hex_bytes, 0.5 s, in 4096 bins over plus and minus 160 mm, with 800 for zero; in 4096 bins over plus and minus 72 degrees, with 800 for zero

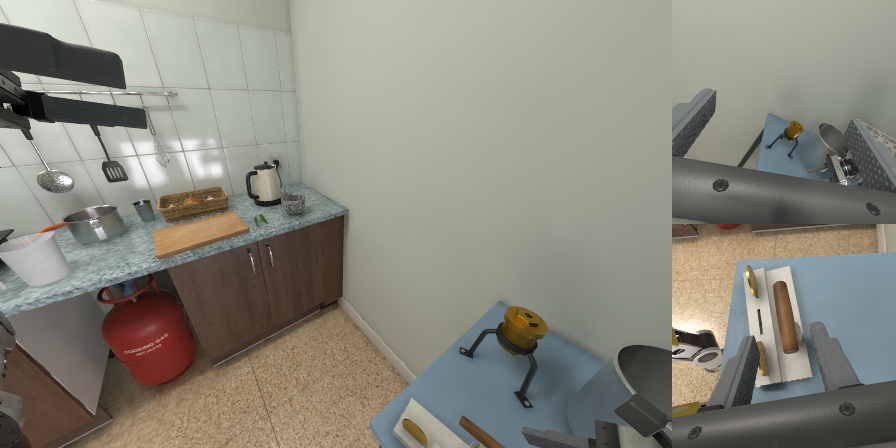R 270 427 120, -51 71 48, 68 -1 73, 44. L -193 -4 230, 83 17 53, 56 -29 -78, 110. Base. Camera 556, 0 47 88, 100 0 0

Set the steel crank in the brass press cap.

8078139D180580A804988800800800800800800000800800800
